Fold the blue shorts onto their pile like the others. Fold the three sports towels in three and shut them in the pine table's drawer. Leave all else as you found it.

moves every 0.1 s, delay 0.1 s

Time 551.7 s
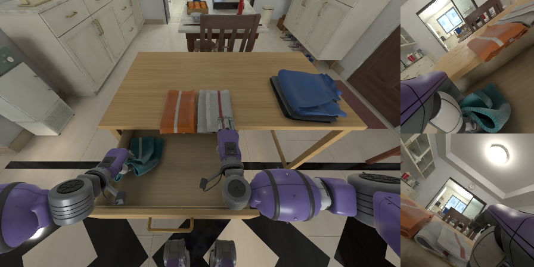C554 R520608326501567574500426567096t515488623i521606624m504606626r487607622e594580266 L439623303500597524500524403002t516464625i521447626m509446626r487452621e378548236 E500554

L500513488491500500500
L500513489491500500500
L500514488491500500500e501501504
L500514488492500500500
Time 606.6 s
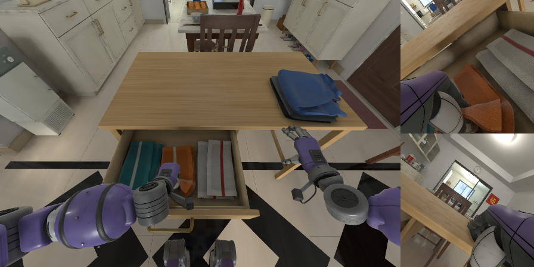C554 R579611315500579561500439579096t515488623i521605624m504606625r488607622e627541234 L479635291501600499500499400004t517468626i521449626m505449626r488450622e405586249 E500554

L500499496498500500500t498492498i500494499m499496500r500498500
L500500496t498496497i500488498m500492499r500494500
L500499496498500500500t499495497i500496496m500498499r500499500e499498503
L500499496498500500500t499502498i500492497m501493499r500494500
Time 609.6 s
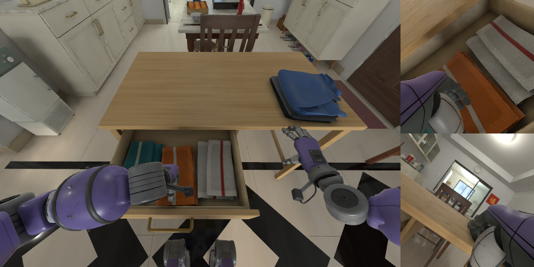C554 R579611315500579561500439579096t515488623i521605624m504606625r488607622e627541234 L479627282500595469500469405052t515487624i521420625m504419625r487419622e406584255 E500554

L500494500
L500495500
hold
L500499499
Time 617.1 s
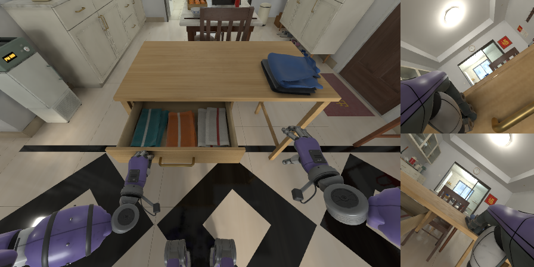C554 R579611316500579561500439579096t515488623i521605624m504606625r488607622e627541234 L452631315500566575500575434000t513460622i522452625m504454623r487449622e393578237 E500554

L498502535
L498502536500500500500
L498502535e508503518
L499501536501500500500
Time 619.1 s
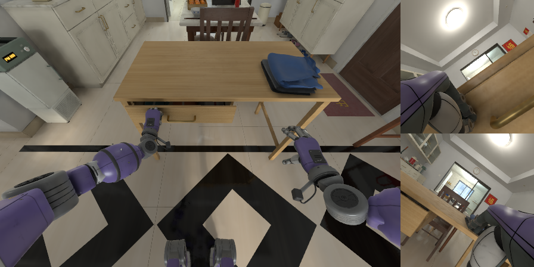C554 R579611316500579561500439579096t515488623i521605624m504606625r488607622e627541234 L452632375500560580500580440000t513461622i522454624m504454623r487449622e417585268 E500554

hold
hold
L498501505
L498502507501501500500
L498502509503501500500
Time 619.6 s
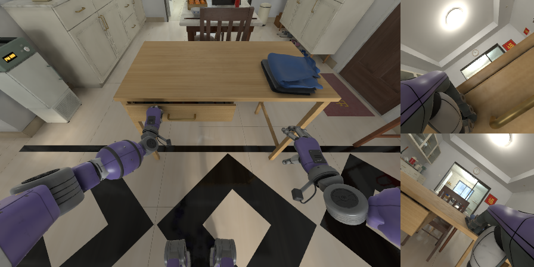C554 R579611316500579561500439579096t515488623i521605624m504606625r488607622e627541234 L452632377500559581500581441000t513461621i522454624m503454623r487449622e419585270 E500554

L497502510504500499500
L497502511504500499500m499494503
L497502511503500500500
L497502510503500500500
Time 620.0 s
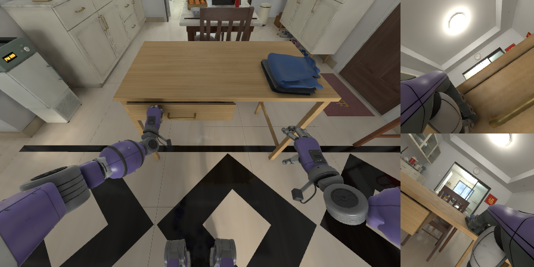C554 R579611316500579561500439579096t515488623i521605624m504606625r488607622e627541234 L452632379501555584500584445000t513461621i522454624m503453623r487449622e423585272 E500554

L497502510503500500500
L497501510504500500500
L497501511
L498500511502500500500
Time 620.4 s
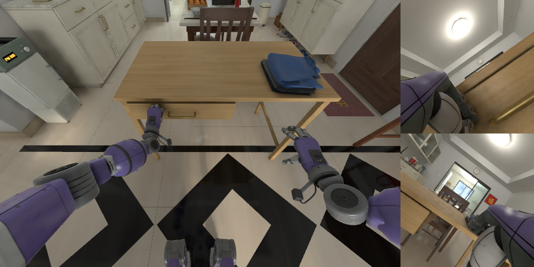C554 R579611316500579561500439579096t515488623i521605624m504606625r488607622e627541234 L452633382501550586499586450000t513462621i522455624m503453623r487449622e427585274 E500554

L498500511m499495502
L498500511
L498500511i501495502
L498500510500499500500m499496503
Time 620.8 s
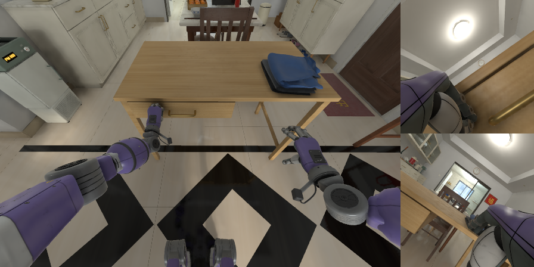C554 R579611316500579561500439579096t515488623i521605624m504606625r488607622e627541234 L452633384501549587499587451000t513462621i522455624m503453623r487449622e431585277 E500554

L498500510
L498500510m500496502
L498500511m500496502
L499501501t500499499
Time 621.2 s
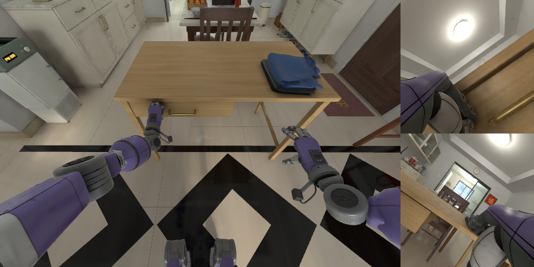C554 R579611316500579562500438579096t515488623i521605624m504606625r488607622e627541234 L452633386501548587500587452000t512462621i522455624m503453623r487449622e435585278 E500554

Lr500499500
hold
L500499502
Lm500498501
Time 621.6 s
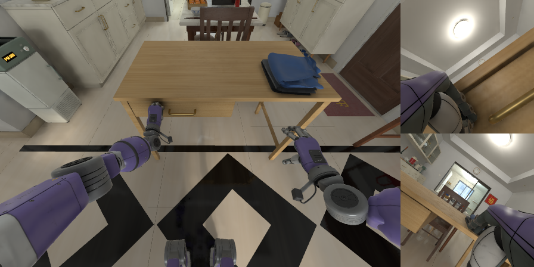C554 R579611316500579561500439579096t515488623i521605624m504606625r488607622e627541234 L451633386501549587500587451000t512462621i522454624m504452624r488449622e434585277 E500554

hold
L499499500t501498500
L498498494498500500500
L498497487497500500500i500497501m500499501
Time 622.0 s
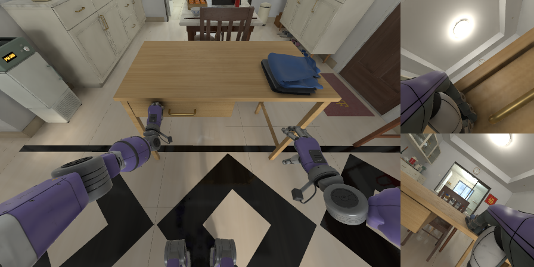C554 R579611316500579561500439579096t515488623i521605624m504606625r488607622e627541234 L451633386501549587500587451000t512462621i522454624m504451624r488449621e433585277 E500554

L498496479496500500500t502488497i499505498m500503499
L499495476496500500500t502486496i499508497m500504498r500499500
L498495477497500500500t502494499i500501499m500499499r500497500
L498495478497500500500t501507502i500494501m500493500r500493500
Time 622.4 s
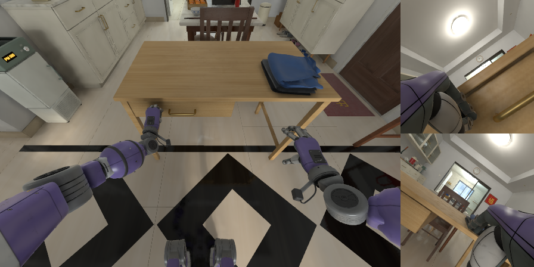C554 R579611316500579561500439579096t515488623i521605624m504606625r488607622e627541234 L451632378500553585500585447000t513457620i523452625m503451625r488449621e422585270 E500554

L497496478t500514502i500485502m500490500r500491500
L497495479498500500500t500510502i500491501m500494501r500495500
L497495479498500500500t500511502i500488500m500491501r500492500
L497495479497500500500t501504501i499494499m501496500r500496500
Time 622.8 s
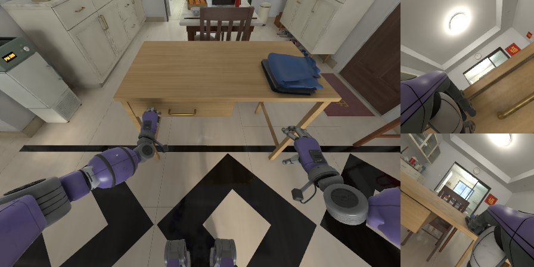C554 R579611316500579561500439579096t515488623i521605624m504606625r488607622e627541234 L450630369500556583500583444009t513467622i523443627m503442625r488441621e413585263 E500554

L497495480497500500500t501507501i499491500m501492500r500492500
L497495480497500500500t501502501i499496500m500496500r500497500
L497495480498501500500t501507500i500493500m500492500r500493500e484492489
L497495480498501500500t501503500i500497499m500496500r500497500e485491490
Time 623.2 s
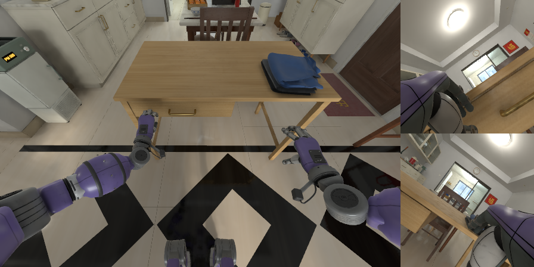C554 R579611316500579561500439579096t515488623i521605624m504606625r488607622e627541234 L448628361500560580500580440024t514473624i522434626m504435625r488434621e406583257 E500554

L497495481497500500500t500507500i500493500m500493500r500492500e486492490
L497495481497500500500t500502500i500497500m500497500r500497500e487493489
L496495482498500500500t500506501i499493500m500493500r500493500e487492490
L496494482498500500500t501503501i499497500m500497500r500497500
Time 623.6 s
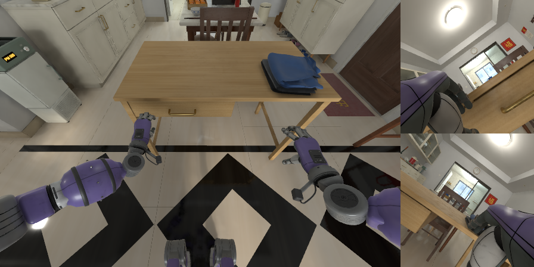C554 R579611315500579561500439579096t515488623i521605624m504606625r488607622e627541234 L447626353500563578500578437036t514479624i522428626m504428625r487427621e400580252 E500554

L497495482497500500500t500507501i500493500m500493500r500493500
L496494483497500500500t500502500i500498500m500498500r500498500
L495494483497500500500t500507500i500493500m500493500r500493500
L496494484t500502500i500498500m500499500r500498500
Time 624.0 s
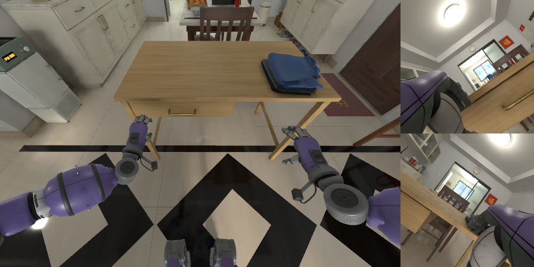C554 R579611316500579561500439579096t515488623i521605624m504606625r488607622e627541234 L445623345500565576500576435047t515484625i521422626m504422625r487422621e395576248 E500554

L496493484498500500500t500507500i500493500m500494500r500493500
L496493485497500500500t500502500i500498500m500498500r500498500
L496493486497500500500t500507500i500493500m500492500r500493500
L496494487497500500500t500503500i500497500m500497500r500497500
